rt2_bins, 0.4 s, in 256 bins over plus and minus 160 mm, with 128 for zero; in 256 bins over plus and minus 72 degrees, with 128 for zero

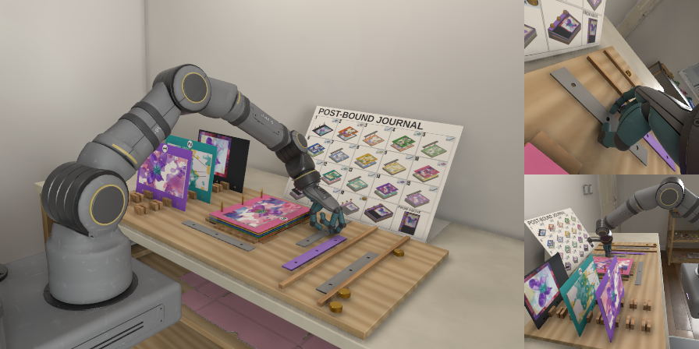R 557 -156 846, 0 0 -100, 1 -100 0, 8, tips 14 23 92, 16 54 92, 4 33 55. Base. Camera -279 -631 1254, 75 60 -28, 64 -77 5

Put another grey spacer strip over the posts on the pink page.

0 128 128 152 128 128 128 255 128 128 128 128 128 128 128 128 128 128 128 128
